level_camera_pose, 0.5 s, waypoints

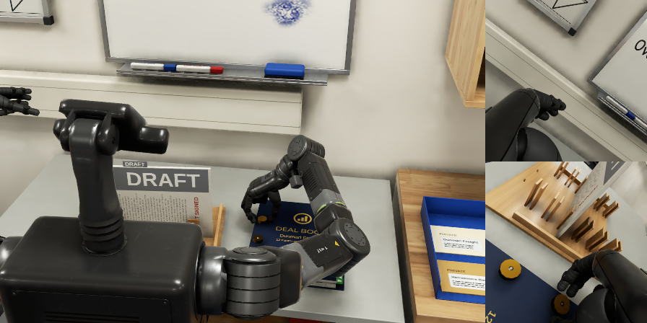R 47 893 1240, 0 100 0, -99 0 12, 31, tips 14 24 124, 24 69 125, 6 70 125, -10 40 65, -21 40 59. L -509 572 1265, 85 30 43, 44 1 -90, 96, tips 15 12 123, 21 -106 124, 4 -106 125, -13 -107 122, -28 -104 102. Base. Camera 1823, 0 50 86, 100 1 0
R512723560500600500401500512031t500500500i500500500m500500500r500500500l500500500 L373643566585530543544501410096t500500500i500500500m500500500r500500500l500500500 B500500500

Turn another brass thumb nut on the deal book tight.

R512723560500600499401500484022t501505500i500496500m500496500r500500501l500499501
